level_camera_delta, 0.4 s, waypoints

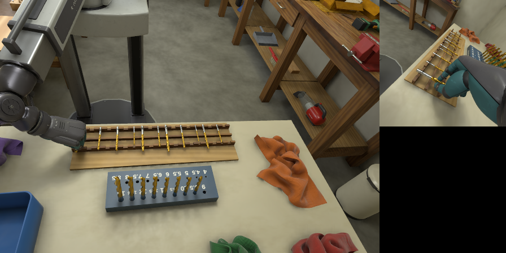R -259 619 429, -3 98 18, 99 0 16, 0, tips 22 38 122, 22 57 122, 6 29 74, -9 26 81, -17 28 71. Base. Camera 1468, 11 75 65, 99 -15 0

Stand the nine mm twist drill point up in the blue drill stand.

R502492498498501501500t500510496i499491497m500500500r500500500l500500500 B500500500
